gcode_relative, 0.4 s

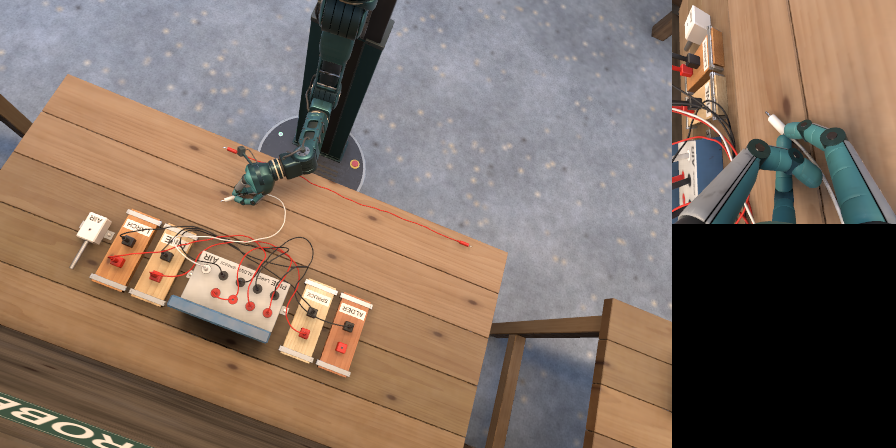R 470 -131 15, 46 -52 -72, -47 54 -69, 16, tips 0 29 106, 8 5 150, -9 5 150. Base. Camera 818 119 1194, -31 5 -95, -34 93 16

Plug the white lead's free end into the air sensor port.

G91 G1 X0.4 Y-0.2 Z37.4 A6.3 B-6.9 C-2.5 S0.6
